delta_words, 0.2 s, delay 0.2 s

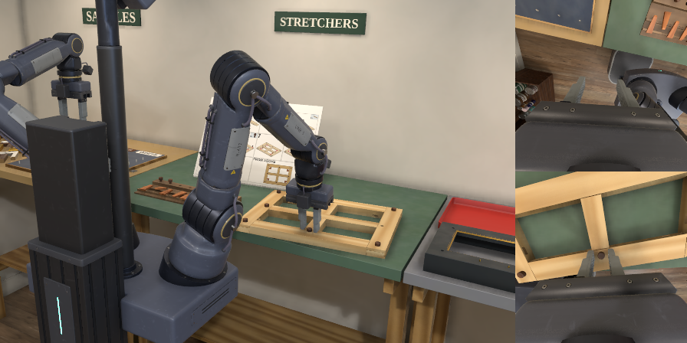R 146 523 1215, 8 98 18, 88 2 -48, 26. L -546 320 1503, 0 100 0, 92 0 -39, 59. Base. Camera 560, 1 30 95, 100 -2 0

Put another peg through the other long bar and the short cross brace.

R left 16 up 17 away 13 tipaway 0 L right 0 tipaway 0 B500500500
